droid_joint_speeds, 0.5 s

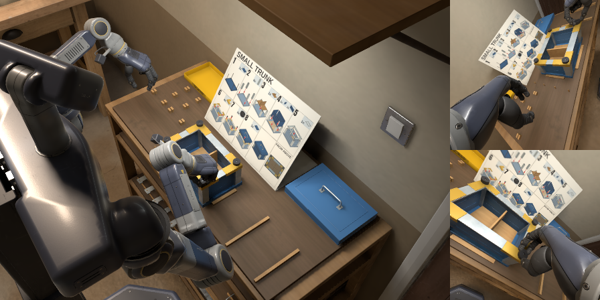R joints -3 32 -63 107 -4 -106 62, 386 51 138, -1 0 -100, 100 3 -1, 11, tips 8 34 122, 26 58 124, 2 61 125, -10 41 58, -21 40 53. L joints 92 72 -73 84 99 -81 -52, 416 453 219, -1 -1 -100, -76 65 0, 34, tips 15 -22 124, 24 -72 126, 6 -71 125, -10 -40 66, -22 -39 60. Torso joints 656. Base. Camera -33 -646 1222, 38 53 -76, 81 -59 0

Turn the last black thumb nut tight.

[-0.18, 0.04, 0.10, -0.11, -0.09, -0.18, 0.30, 1.00, 0.005, 0.001, -0.001, 0.000, 0.000, 0.000, 0.000, -0.003, -0.002, 0.000, 0.001, -0.002, -0.001, 0.002, -0.004, 0.00, 0.00, 0.00, 0.00, 0.00, 0.00, 0.00, 0.64, 0.000, 0.000, 0.000, 0.000, 0.000, 0.000, 0.000, 0.000, 0.000, 0.000, 0.000, 0.000, 0.000, 0.000, 0.000, 0.000, 0.000, 0.000, 0.000]
